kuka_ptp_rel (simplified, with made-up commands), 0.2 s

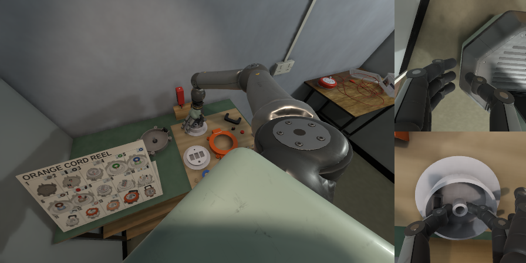R joints 72 57 -97 65 -64 4 20, 540 -488 833, 2 7 -100, 20 98 7, 18, tips 0 -19 145, 23 88 141, 0 16 146, -23 87 141. L joints 19 25 -128 49 -1 -18 -146, 121 283 435, 1 -1 -100, 1 -100 1, 13, tips 0 17 145, 23 -15 147, 0 -15 147, -23 -15 147. Torso joints 818. Base. Head -46 52. Camera 107 -56 1538, 43 -44 -79, -72 -70 0

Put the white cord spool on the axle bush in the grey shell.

R: GRIP(3.1)
R: SET_index({index_x 0.0, index_y -2.1, index_z 1.4})
L: GRIP(14.0)
